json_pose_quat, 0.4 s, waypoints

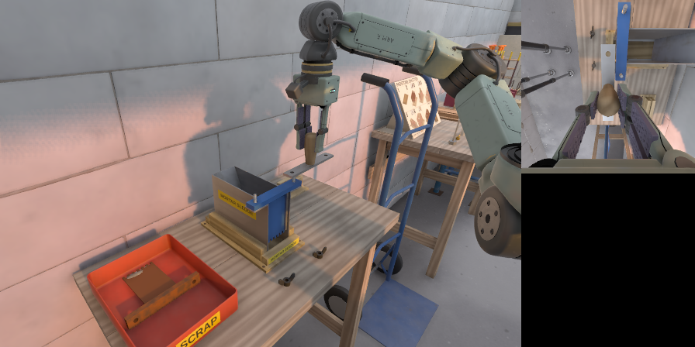R 624 13 286, 0 0 -100, 100 0 0, 30. Base. Camera 252 545 527, 64 -63 -45, -70 -71 0
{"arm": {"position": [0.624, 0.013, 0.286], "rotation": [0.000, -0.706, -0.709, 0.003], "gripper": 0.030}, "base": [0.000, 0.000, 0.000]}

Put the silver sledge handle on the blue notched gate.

{"arm": {"position": [0.653, 0.089, 0.280], "rotation": [-0.001, -0.706, -0.709, 0.000], "gripper": 0.020}}
